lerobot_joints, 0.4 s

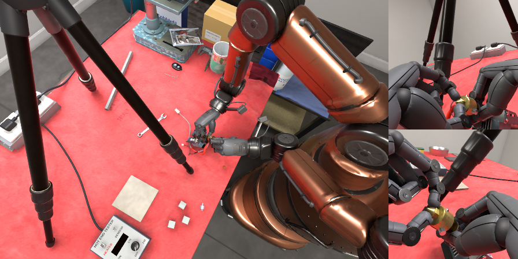R joints 104 46 -3 115 -98 -69 49, 106 -484 819, 57 41 -71, 71 -69 16, 0, tips 13 40 102, 19 37 103, 4 37 102, -8 37 47. L joints -46 106 43 92 4 -68 -24, 103 -464 857, -8 -71 -70, -73 52 -45, 1, tips 15 -28 91, 17 -46 92, 5 -38 53, -8 -36 48. Torso joints 134. Camera 358 -435 1466, -38 -15 -91, -49 87 6
{"right_j1.pos": 103.8, "right_j2.pos": 46.2, "right_j3.pos": -3.4, "right_j4.pos": 115.1, "right_j5.pos": -98.2, "right_j6.pos": -69.5, "right_j7.pos": 48.9, "right_grip.pos": 0, "right_thumb_x.pos": 13.0, "right_thumb_y.pos": 40.2, "right_thumb_z.pos": 101.5, "right_index_x.pos": 19.2, "right_index_y.pos": 36.6, "right_index_z.pos": 103.4, "right_middle_x.pos": 4.5, "right_middle_y.pos": 36.6, "right_middle_z.pos": 101.6, "right_ring_x.pos": -8.3, "right_ring_y.pos": 36.7, "right_ring_z.pos": 47.1, "left_j1.pos": -46.4, "left_j2.pos": 105.6, "left_j3.pos": 43.0, "left_j4.pos": 92.1, "left_j5.pos": 3.7, "left_j6.pos": -68.0, "left_j7.pos": -24.4, "left_grip.pos": 1, "left_thumb_x.pos": 15.0, "left_thumb_y.pos": -28.1, "left_thumb_z.pos": 91.0, "left_index_x.pos": 17.5, "left_index_y.pos": -46.0, "left_index_z.pos": 91.9, "left_middle_x.pos": 5.4, "left_middle_y.pos": -37.6, "left_middle_z.pos": 53.5, "left_ring_x.pos": -8.5, "left_ring_y.pos": -35.8, "left_ring_z.pos": 47.7, "t1.pos": 133.9}

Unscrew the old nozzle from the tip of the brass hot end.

{"right_j1.pos": 103.7, "right_j2.pos": 46.1, "right_j3.pos": -3.3, "right_j4.pos": 115.2, "right_j5.pos": -98.1, "right_j6.pos": -69.4, "right_j7.pos": 49.0, "right_grip.pos": 0, "right_thumb_x.pos": 21.0, "right_thumb_y.pos": 69.2, "right_thumb_z.pos": 81.6, "right_index_x.pos": 9.6, "right_index_y.pos": 13.6, "right_index_z.pos": 86.0, "right_middle_x.pos": 3.9, "right_middle_y.pos": 26.5, "right_middle_z.pos": 93.7, "right_ring_x.pos": -8.2, "right_ring_y.pos": 36.2, "right_ring_z.pos": 47.1, "left_j1.pos": -54.8, "left_j2.pos": 105.2, "left_j3.pos": 53.0, "left_j4.pos": 82.5, "left_j5.pos": 41.9, "left_j6.pos": -75.2, "left_j7.pos": -3.4, "left_grip.pos": 0, "left_thumb_x.pos": 16.3, "left_thumb_y.pos": -40.9, "left_thumb_z.pos": 83.8, "left_index_x.pos": 17.4, "left_index_y.pos": -35.6, "left_index_z.pos": 85.5, "left_middle_x.pos": 5.4, "left_middle_y.pos": -37.1, "left_middle_z.pos": 54.0, "left_ring_x.pos": -8.5, "left_ring_y.pos": -35.5, "left_ring_z.pos": 48.1, "t1.pos": 133.3}
